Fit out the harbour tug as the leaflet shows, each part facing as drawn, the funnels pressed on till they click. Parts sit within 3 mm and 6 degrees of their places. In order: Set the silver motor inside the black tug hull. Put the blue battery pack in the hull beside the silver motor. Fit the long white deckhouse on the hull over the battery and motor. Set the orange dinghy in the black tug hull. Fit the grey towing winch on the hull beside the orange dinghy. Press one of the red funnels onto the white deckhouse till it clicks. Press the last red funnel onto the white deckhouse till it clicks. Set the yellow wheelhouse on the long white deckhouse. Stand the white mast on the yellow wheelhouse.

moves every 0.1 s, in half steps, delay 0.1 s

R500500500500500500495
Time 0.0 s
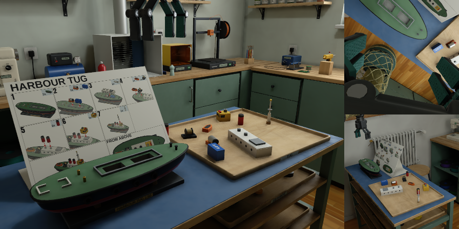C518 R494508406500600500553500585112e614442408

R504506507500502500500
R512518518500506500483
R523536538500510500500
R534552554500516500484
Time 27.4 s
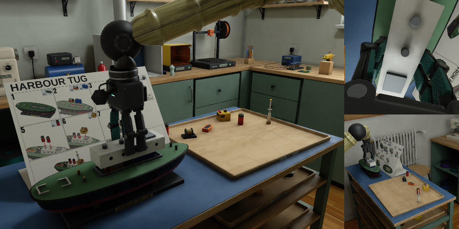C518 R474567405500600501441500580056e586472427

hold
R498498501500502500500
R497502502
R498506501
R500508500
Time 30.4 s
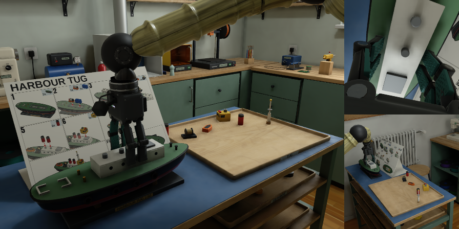C518 R473573406500600500441500581068e584475428

R502458503
R513440520500496500500
R527436544500494500500e546488515
R542456570500492500500e560502529
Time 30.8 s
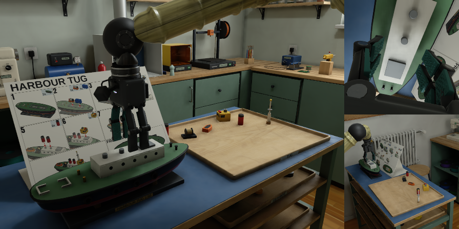C518 R475563409500600500440500580068e588472427

R552482588500490500475e565514536
R555500593499488498500e564522539
R554508591500488500500e563526537
R554514591502488499500e561528534
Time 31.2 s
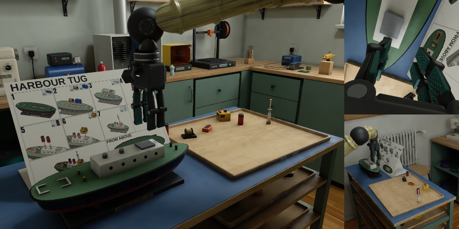C518 R487560427500600500434500575043e602475435

R557516592502488499500e559528530
R555514593500488500500e558528529
R554514591500488500500e554530527
R554514591502488499500e552530523
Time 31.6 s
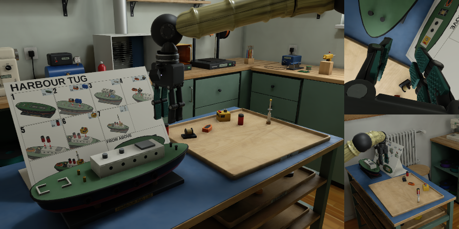C518 R499563448500600499427500568043e615481442

R554516591502490499500e550530522
R554514591502490499500e547530519
R556514590500488500500e546530518
R557514592500488500500e544530516
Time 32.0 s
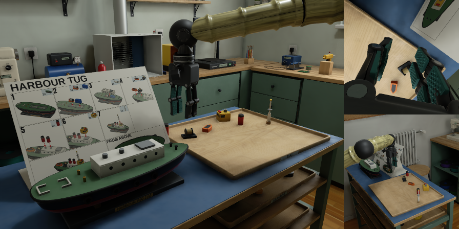C518 R511567468500600500421500562043e626488447

R554516591502488499500e538528513
R553516590502488499500e532528512
R553516590502488499500e531528511
R552518585503490501500e527528511
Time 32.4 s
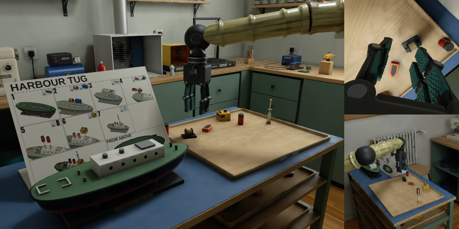C518 R523570488500600499416501554043e635495450

R548522579501490502500
R537528562500492500500
R524532544502494499500
R512530521
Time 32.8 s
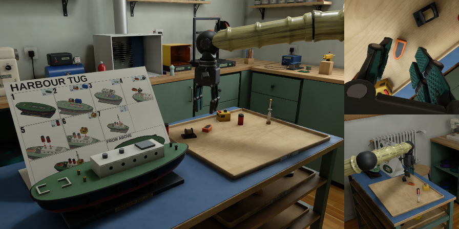C518 R533576504500600499413500548043e640501452

R503522505
R501512497
hold
hold
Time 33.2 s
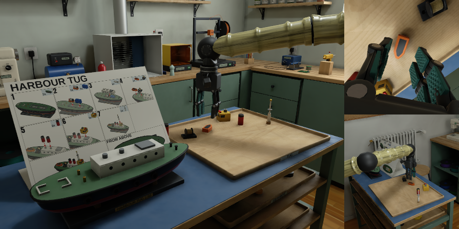C518 R534581506500600500412500548043e640502453

hold
R499514498500502500500
R499530496
R501546497500502500500e502520506
R501550497
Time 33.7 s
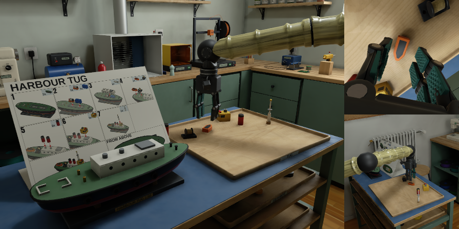C518 R534584506500600500412500548043e640503453

R501542497
R501526497
R501512497
hold
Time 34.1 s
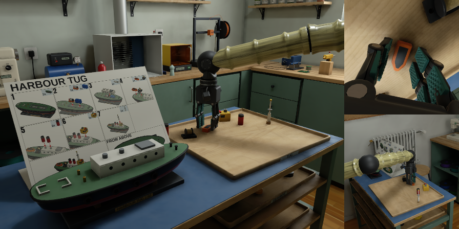C518 R534593506500600500413500549043e639507454

hold
R499498498500500500460
R499498498500500500460
R499498498500500500460
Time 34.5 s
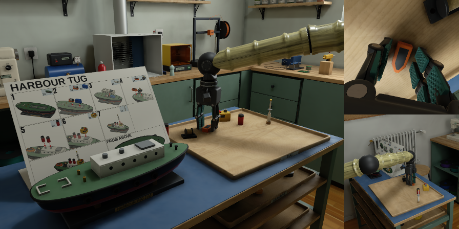C518 R534594505500600500413500549043e639507454

R499498498500500500470
hold
hold
R501480497
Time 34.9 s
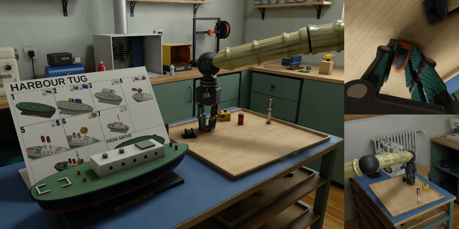C518 R534594505500600500413500549025e639507454

R499456496
R493426490502502499500e507480493
R487408480e501470490
R473408463500504500500e491460487
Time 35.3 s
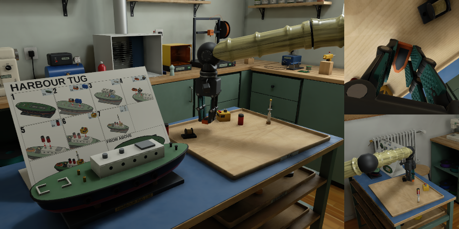C518 R533582504500600500413500550025e640504453

R460416447500506500500e481458486
R447436432499506498500e471462486
R442454421499508498500e465466487
R436472415500508500500e459468486
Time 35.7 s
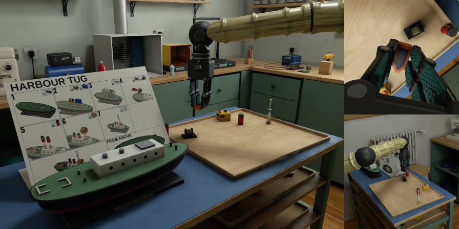C518 R524567492500600500415500553025e637496450

R435482414500508500500e455472487
R434490412500508500500e452476486
R434490412498508501500e450476486
R434490412498508501500e446476483
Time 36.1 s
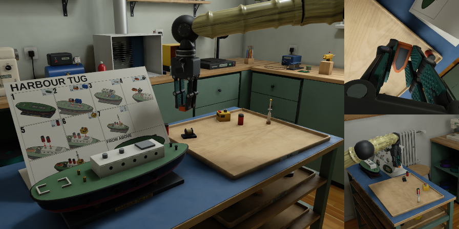C518 R510563473500600501419500559025e627489447

R435490414498508501500e443476480
R434492412500508500500e441476477
R434490412500508500500e440476475
R434490412500508500500e437478475
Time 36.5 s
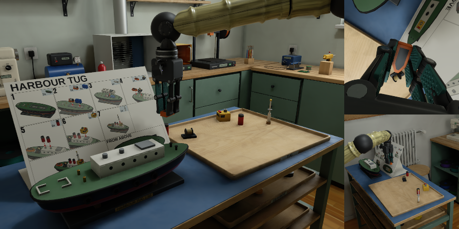C518 R495561455501600501423500563025e614484443

R435490414498508501500
R435490414498508501500
R435492414500508500500e435482467
R434492412500508500500e433486465
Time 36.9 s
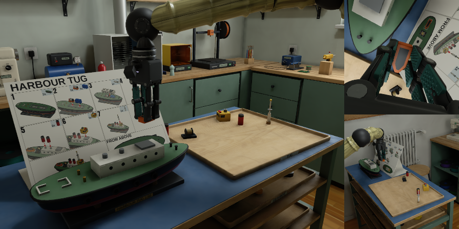C518 R481559436500600500427500568025e600478436

R434490412501508502500e433484461
R435490414499508503500e433484458
R436490411498508501500e432488456
R435490414500508500500e431492455
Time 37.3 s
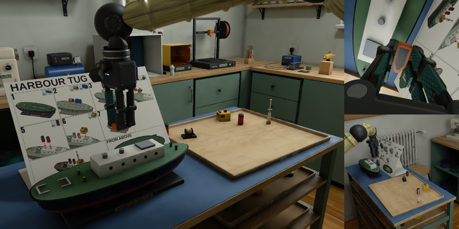C518 R466557417500600500431500573025e585475428

R434492412500508500500e431492450
R435494414500508500500e432494449
R435494414499508503500e433496446
R435504414499508503500e433504446
